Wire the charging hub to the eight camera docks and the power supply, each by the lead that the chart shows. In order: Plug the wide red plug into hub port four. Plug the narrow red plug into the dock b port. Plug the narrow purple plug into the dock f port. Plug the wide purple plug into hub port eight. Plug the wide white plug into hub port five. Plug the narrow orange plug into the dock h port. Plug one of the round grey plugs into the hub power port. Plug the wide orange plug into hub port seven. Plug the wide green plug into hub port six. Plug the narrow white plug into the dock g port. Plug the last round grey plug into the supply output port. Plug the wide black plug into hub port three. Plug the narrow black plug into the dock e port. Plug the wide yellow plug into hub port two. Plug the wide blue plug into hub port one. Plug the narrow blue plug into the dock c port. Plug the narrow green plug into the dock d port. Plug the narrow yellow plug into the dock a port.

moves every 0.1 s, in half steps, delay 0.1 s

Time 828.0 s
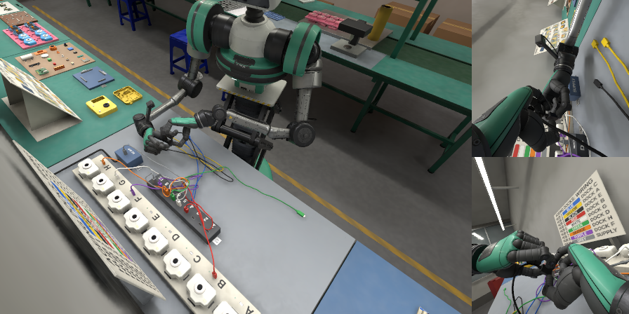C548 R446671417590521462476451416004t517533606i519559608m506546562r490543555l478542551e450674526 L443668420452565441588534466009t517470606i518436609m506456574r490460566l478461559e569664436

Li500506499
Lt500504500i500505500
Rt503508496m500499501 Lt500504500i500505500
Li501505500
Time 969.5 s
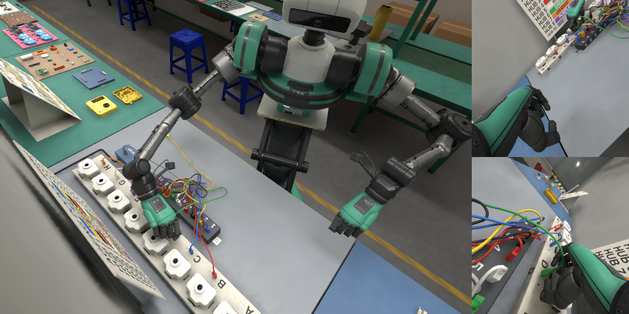C548 R454684339497597476574486434015t517526606i517568608m506544575r490541566l479539559e458640444 L582665339500600500581500559012t517472607i518435608m506456574r490460566l479461560e672623400

R495424497500504500500
R508418512504514499500
R520426529507526495500
R536444551509540494500
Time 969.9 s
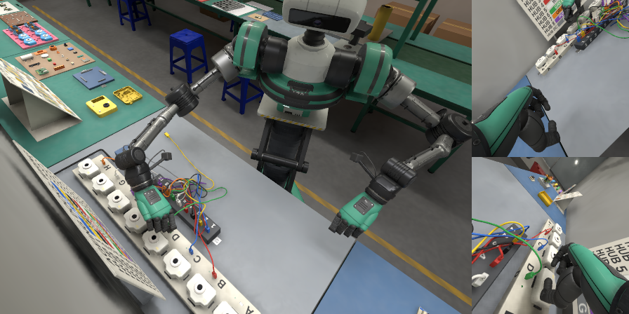C548 R454669340496597478569486429014t518527606i517568608m506544574r490541566l479539559e454636447 L582665339500600500581500559012t517472607i518435608m506456574r490460566l479461560e672623400

R547460565512550492500
R554478571512554490500
R555488569512552490500e473484568
R555496569512554490500e478482557
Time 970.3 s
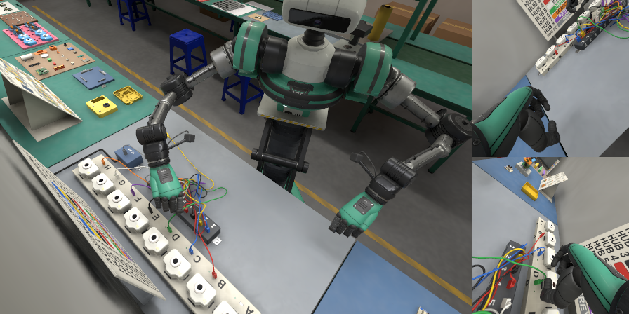C548 R462662351495599485545489411014t518527606i517568608m506544574r490541566l479539559e448636460 L582665339500600500581500559012t517472607i518435608m506456574r490460566l479461560e672623400

R555498569514554491500e484484546
R553498569514554491500
R548496561512548490500
R537498547509538494500
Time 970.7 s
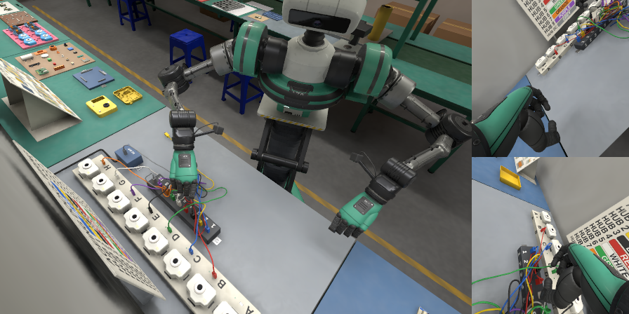C548 R474662367497600496505496400014t518527606i517568608m506544574r490541566l479539559e445632471 L582665339500600500581500559012t517472607i518435608m506456574r490460566l479461560e672623400

R524498530507524495500
R511500515505512497500
hold
hold
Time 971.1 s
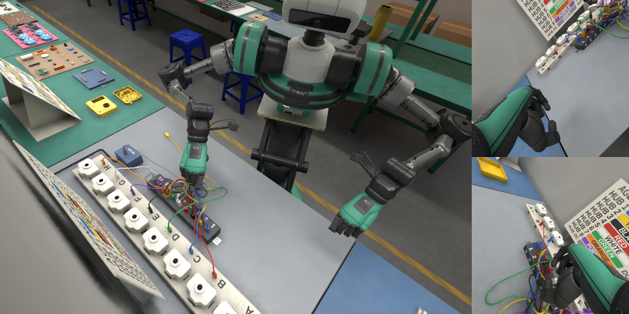C548 R479662372500600499490499400014t518527606i517568608m506544574r490541566l479539559e445633472 L582665339500600500581500559012t517472607i518435608m506456574r490460566l479461560e672623400

hold
B500501498
B500502491
B500505480
B500508468
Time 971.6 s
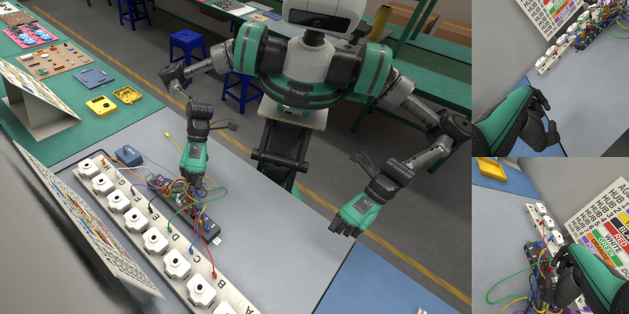C548 R478662373500600500489500401014t518527606i517568608m506544574r490541566l479539559e445633473 L581665339500600500581500558012t517472607i518435608m506456574r490460566l479461560e672623399

B500511456
L502500500 B501513446
B501516437
B501518430
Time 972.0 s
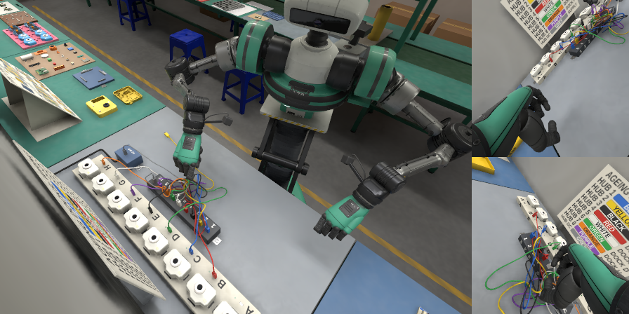C548 R471662383500600500478500402014t518527606i517568608m506544574r490541566l479539559e450633485 L570665337500600500587500549012t517472607i518435608m506456574r490460566l479461560e667623386

B501519423
B502520418
B502521415
B502521414
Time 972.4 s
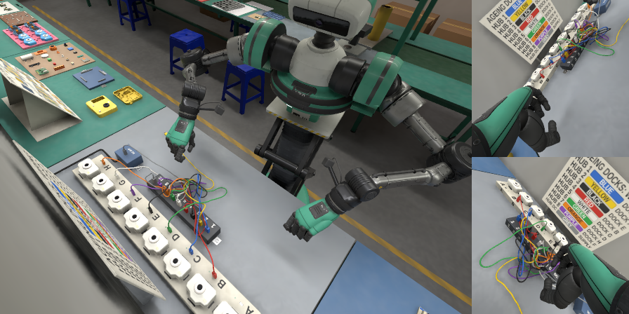C548 R462662401500600500458500409014t518527606i517568608m506544574r490541566l479539559e462633506 L549665336500600500596500530012t517472607i518435608m506456574r490460566l479461560e654623365

B501521414
B501521416
B501520419
B502518425
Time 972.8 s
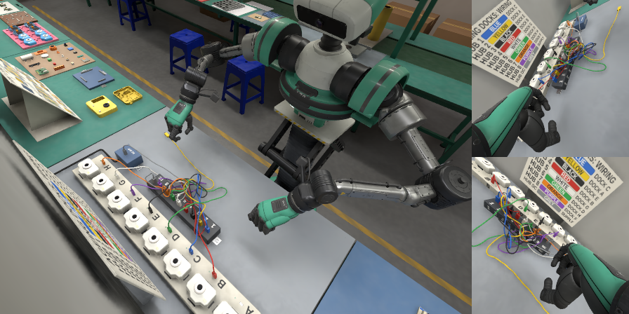C548 R457662425500600500438500421014t518527606i517568608m506544574r490541566l479539559e482633527 L526665341500600500600500506012t517472607i518435608m506456574r490460566l479461560e635623344

B501517431
B501515439
B500513448
B501510459
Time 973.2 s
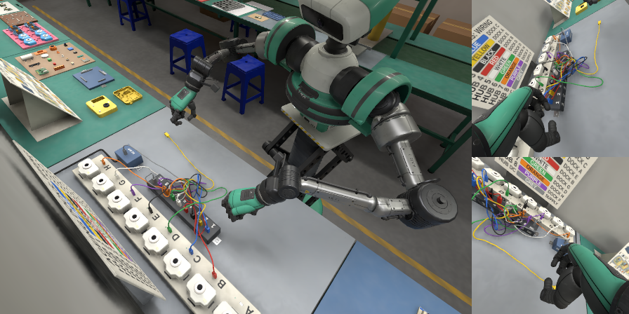C548 R456662444500600500424500435014t518527606i517568608m506544574r490541566l479539559e501633540 L508666349500600500599500486012t517472607i518435608m506456574r490460566l479461560e615623330

B500507470
B500504482
hold
hold
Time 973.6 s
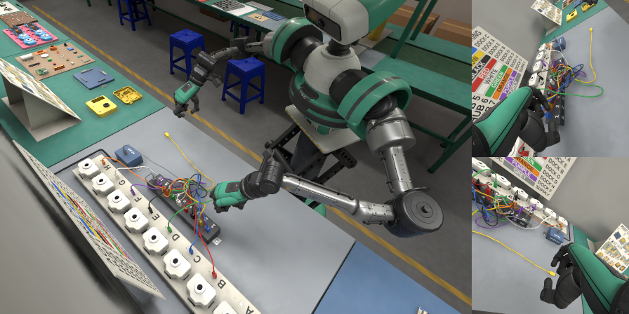C548 R458662454500600500418500442014t518527606i517568608m506544574r490541566l479539559e511633545 L500666354500600500597500477012t517472607i518435608m506456574r490460566l479461560e605623326

hold
hold
R487506501500498500500i500499500 L494498507499506504500t500501500i500499500
R472514506500496500500t500501499 L488498516496514507500
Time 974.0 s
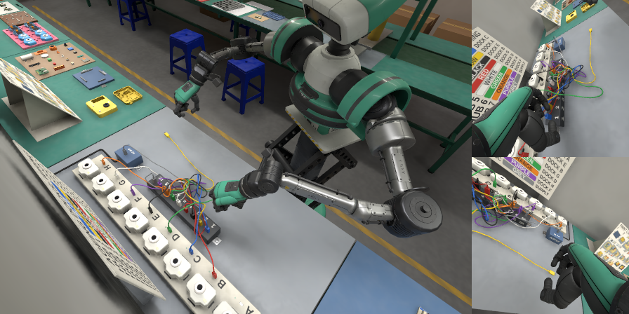C548 R457662454500600500418500442014t518527606i517567608m506544574r490541566l479539559e511633545 L500665354499600500597501476012t517472607i518434608m506456574r490460566l479461560e605623326

R446530513500492500500t500505498i501495498m500500498r500500499l500500499 L477496532493528513500
R425542517500488500500t500501500i500499500m500499500r500499500l501500500 L468494544492538519500
R414556519500488500500t500503499i500496499m500500499r500500499l500500499 L460492553491546525500
R417564517500490500500t500499501i500501501m500500501r500500501l500500501 L455492556488550526500
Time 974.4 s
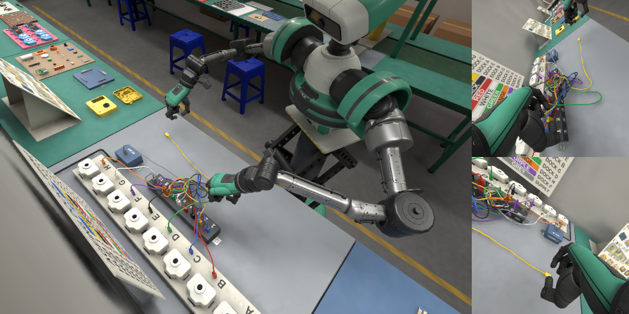C548 R444670457500600500423500437009t517530605i518564607m506543574r490540565l479539559e509635542 L493664362486599496588510454013t517473607i518434608m506456574r490460566l479461560e601626327

R425574515500494500500 L455492560488554528500
R436578513500496502500t500498501 L455490560490554529500
R453566510 L456490560490554529500
R470544508 L457490558488552526500
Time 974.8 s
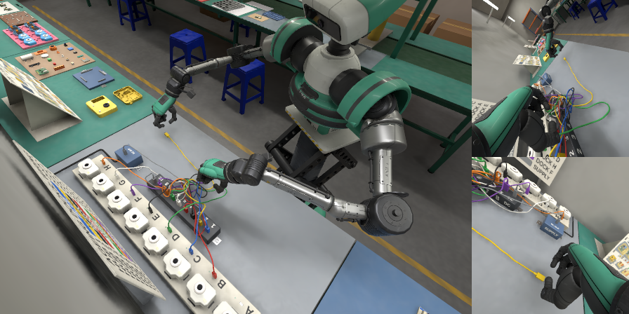C548 R431684460501600500425501434011t517529606i518565608m506543574r490540566l478539560e508640535 L483662374466594497562520424013t517473607i518434608m506456574r490460566l479461560e592632330

R485520505 L459490557488550526500
L460492555490550527500
L459492557490552527500
L459492559490552527500
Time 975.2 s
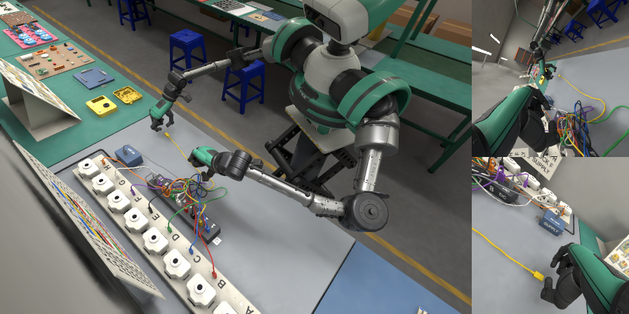C548 R429687460500600500425500434011t517529606i518565608m506543574r490540566l478539560e508641534 L476661384452588504533522408013t517473607i518434608m506456574r490460566l479461560e584635333

L456490560488552528500
L457490558488552528500
L456490560488554528500
L457492558490554529500
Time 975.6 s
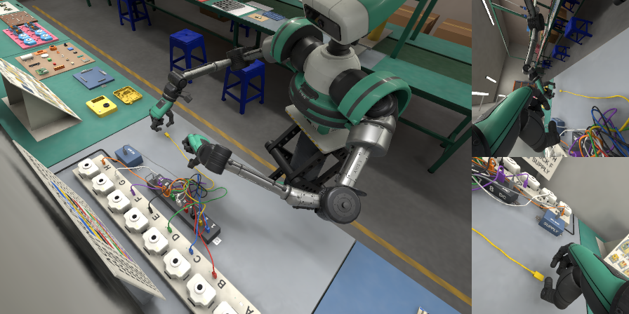C548 R429687460500600500425500434011t517528606i518565608m506543574r490540566l478539560e508641535 L466659397440578517494516402013t517473607i518434608m506456574r490460566l479461560e571638341

L459492557490550527500
L463492549491544525500
L473494539492534519500
L482496525495522513500
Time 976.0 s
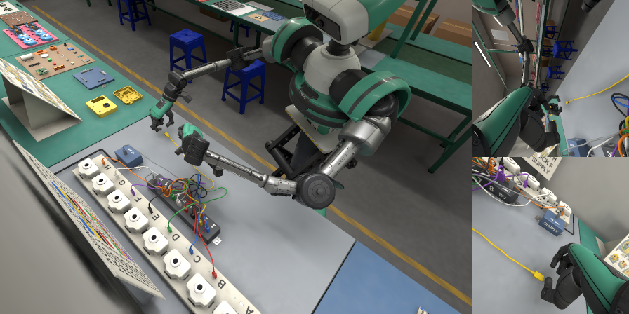C548 R429687460500600500425500434011t517528606i518565608m506543574r490540566l478539560e508641535 L458657408435569533460506409013t517473607i518434608m506456574r490460566l479461560e558638351

L494496511497510505500
L499498504
hold
hold
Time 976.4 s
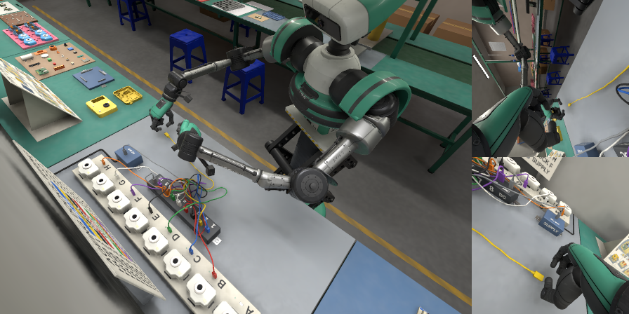C548 R429687460500600500425500434011t517528606i518565608m506543574r490540566l478539560e508641535 L457656411435567536453502412013t517473607i518434608m506456574r490460566l479461560e553636354

hold
R500512500 Le501494494
R500526502
R502538502
R501540504
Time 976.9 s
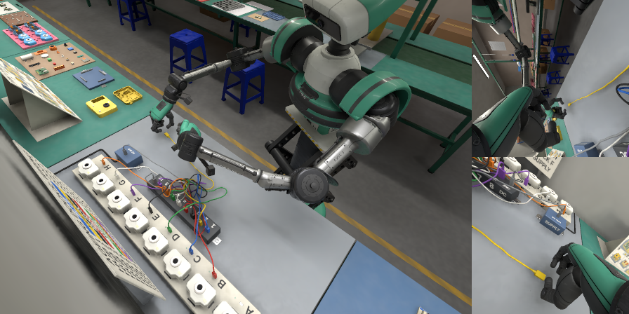C548 R429691460500600500425500434011t517528606i518565608m506543574r490540566l478539560e508642534 L457656411435567536453502412013t517473607i518434608m506456574r490460566l479461560e553636353

R502536502
R500526502
R500518500
R500514500
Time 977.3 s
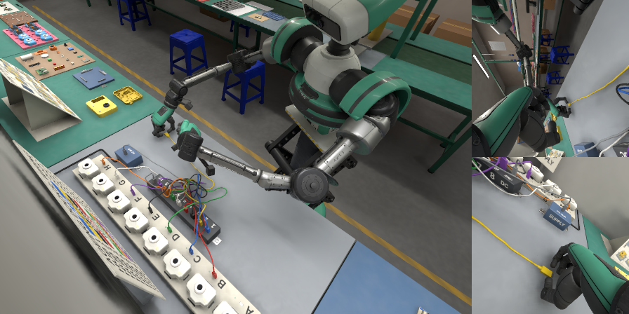C548 R428697461500600500425500434011t517528606i518565607m506543574r490540566l478539560e509644533 L457656411435567536453502412013t517473607i518434608m506456574r490460566l479461560e553636353

hold
R502508500500500498500
Ri499501501
hold
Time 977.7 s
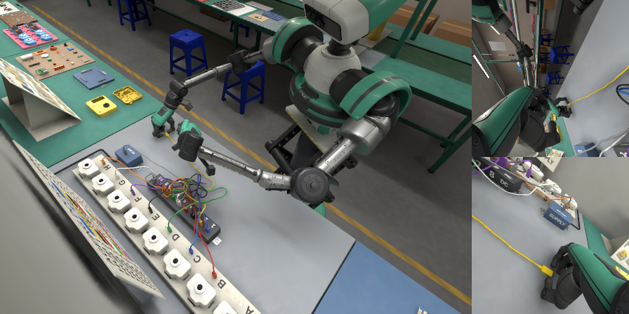C548 R428697461500600500425500434011t517528606i518565607m506543574r490540566l478539560e509644533 L457656411435567536453502412013t517473607i518434608m506456574r490460566l479461560e553636353

hold
Rt500505500i500496501
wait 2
Ri500496501
Rt500501500i500496501
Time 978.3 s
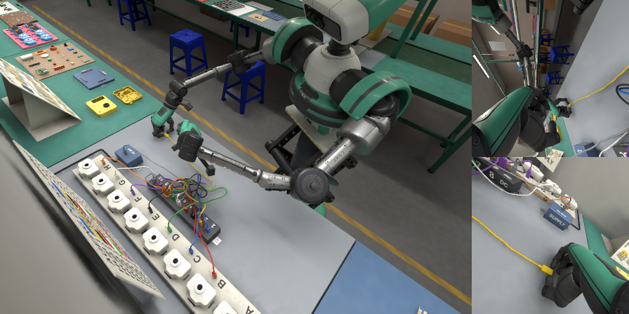C548 R428697461500600499425499434005t517533606i518562607m506543574r490540566l478539560e509644533 L457656410435567536453502412013t517473607i518434608m506456574r490460566l479461560e553636353

Rt500502501i500496501
Rt500503500i500496500
Rt500499500i500499500
Rt501501498i501497498m500500498r500500498l501501498
Rt501504497i501495497m500500497r500500497
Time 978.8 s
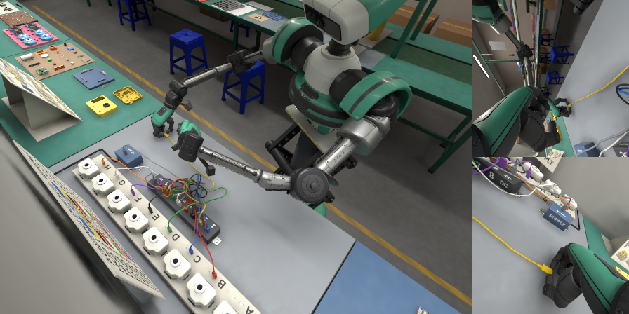C548 R428697460500600499425499434002t517534607i518560608m506543574r490540566l478539560e509644533 L457656411435567536453502412013t517473607i518434608m506456574r490460566l479461560e553636353

Ri501495498m500500497l501500497
Rt500505498m500500497r500500497l501500497
Rm500500497r500500497
Rm500500497r500500497l500500498
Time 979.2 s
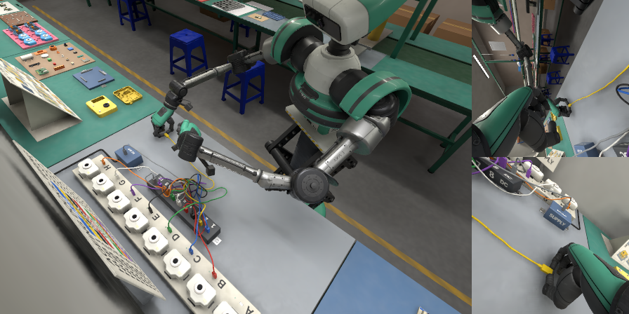C548 R428697461500600500425500434001t518535605i519559606m506544571r490540563l479539556e509644533 L457656411435567536453502412013t517473607i518434608m506456574r490460566l479461560e553636353

Rm500500497r500500497l500500498
Rm500500497l500500498
R503502503t501509496i501491497m500500497r500501498l500501498
R503496503t502515492i503485493m500501498
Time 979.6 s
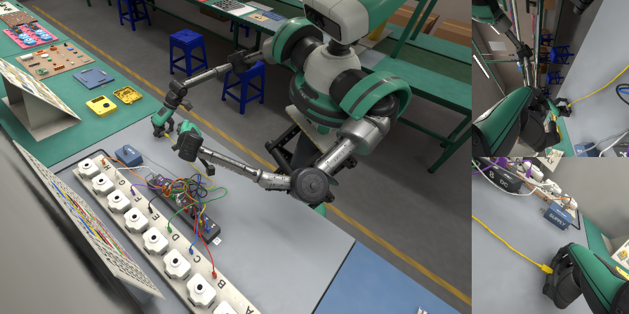C548 R428697461500600499425500434001t518535605i519559606m507544566r490540559l479540553e509644533 L457656411435567536453502412013t517473607i518434608m506456574r490460566l479461560e553636353

R504480499499498496500t502516491i503484491m500501498r500501498l500501499
R510456492494494491500t502517490i503483490m500501498r500501498l500501499
R519436477485490483500t502518490l500501499
R535432462476484470500r500501499l500501499
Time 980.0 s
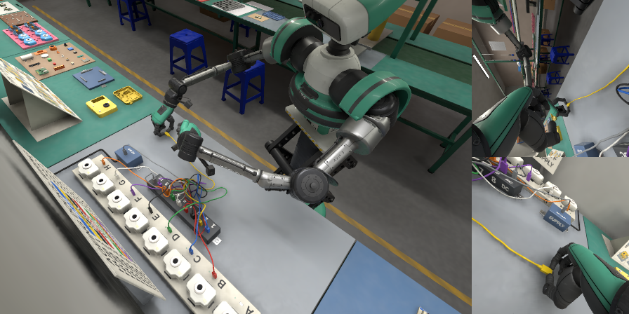C548 R429694460503600498426501433001t518535606i519558607m507545564r490541557l478541552e508643534 L457656411435567536453502412013t517473607i518434608m506456574r490460566l479461560e553636353

R546440448470480461500i502483489r500501499 L499498506
R553454442468478456500 L499494516
R558464437466478456500 L500490539
R564470432465478454500 L501482564
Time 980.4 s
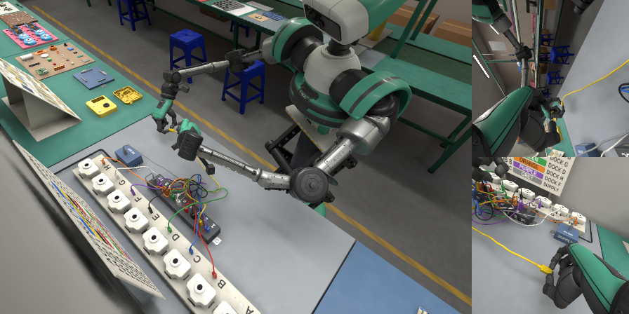C548 R439682451527595482435504424001t517535606i519559608m507545563r490542556l478542551e506642530 L457656412435567536453502412013t517473607i518434608m506456574r490460566l479461560e553636354

R566472432465476454500 L501482580
R563474436466478456500 L501490582
R550478447471482463500 L502510566
R535484462479488473500 L504526540
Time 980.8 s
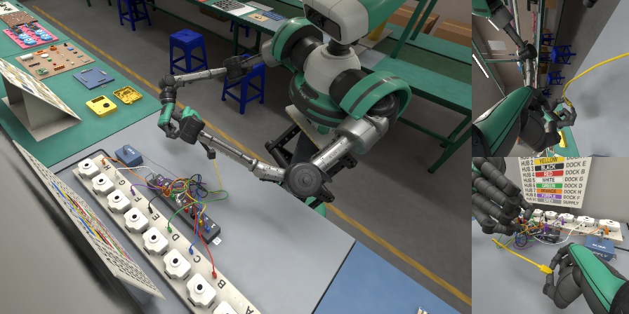C548 R454675435561573468451502413001t517535606i519559608m507545563r490543556l478542551e504648518 L457653428435567536453502412013t517473607i518434608m506456574r490460566l479461560e549636360

R521490478489492485500 L505534515
L503530503
L502518500
hold
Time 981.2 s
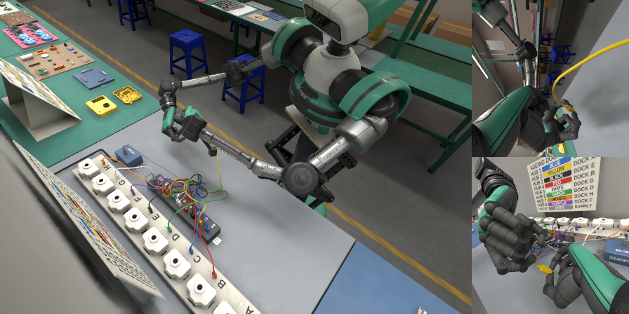C548 R458673431569564466455500411001t517535606i519559608m507545563r490543556l478542551e504649516 L457659431435567536453502412013t517473607i518434608m506456574r490460566l479461560e550639361

hold
hold
hold
L502508500500496500500
L503518505500492500500
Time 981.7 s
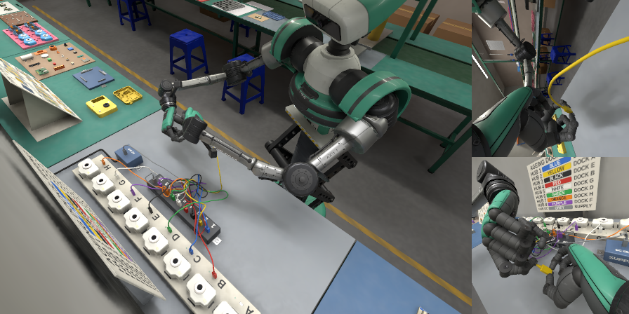C548 R458673431568564466455500411001t517535606i519559608m507545563r490543556l478542551e504649516 L457660431435567536453502412013t517473607i518434608m506456574r490460566l479461560e550639361

L507530508498490500500e514510491
L506534509498488500500
L505534507500490500500
L501530506500492500500
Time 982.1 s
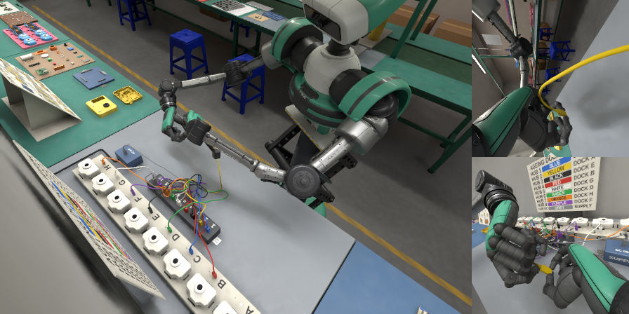C548 R458673431568564466455500411001t517535606i519559608m507545563r490543556l478542551e504649516 L458666433433567531460502408013t517473607i518434608m506456574r490460566l479461560e553642360

L498524502
L498518502
hold
hold
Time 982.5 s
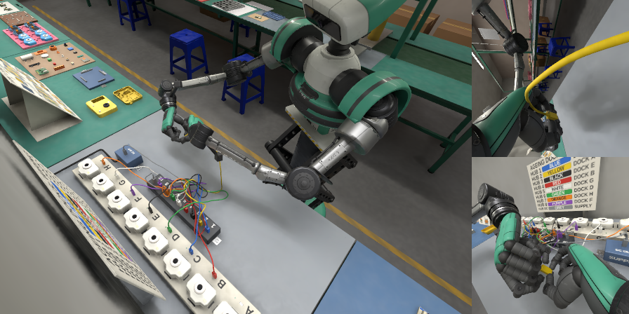C548 R458673431568564466455500411001t517535606i519559608m507545563r490543556l478542551e504649516 L458670433432567529462502407013t517473607i518434608m506456574r490460566l479461560e553643361

hold
hold
L500500500
L500500502
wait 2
